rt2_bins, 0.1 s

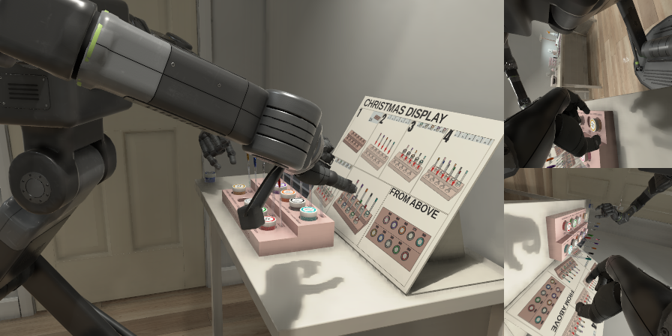R 533 -216 177, 71 50 -50, -57 82 1, 25, tips 15 19 125, 15 74 126, 6 44 74, -10 41 66, -21 39 60. L 278 206 92, 49 -28 -82, 49 87 0, 27, tips 15 -17 124, 15 -76 125, 7 -43 74, -10 -40 66, -22 -39 59. Base. Camera 488 -840 367, -13 96 -26, 99 13 0

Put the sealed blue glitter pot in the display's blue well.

0 128 128 128 128 128 128 189 128 128 128 128 128 128 128 128 128 128 128 128 128 128 128 118 145 127 128 126 124 182 128 128 128 128 128 128 128 128 128 128 128 128 128 128 128 128 128 128
